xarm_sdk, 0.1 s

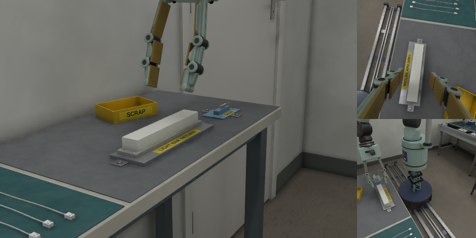R 520 418 925, 1 34 -94, 100 -2 0, 74. Camera 41 1155 1107, 51 -81 -29, -85 -53 -2
arm.set_servo_cartesian([519.6, 417.9, 924.9, -180.0, -20.0, 88.9])
arm.set_gripper_position(359)

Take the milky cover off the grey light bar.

arm.set_servo_cartesian([518.4, 438.2, 890.9, -180.2, -20.1, 88.8])
arm.set_gripper_position(271)
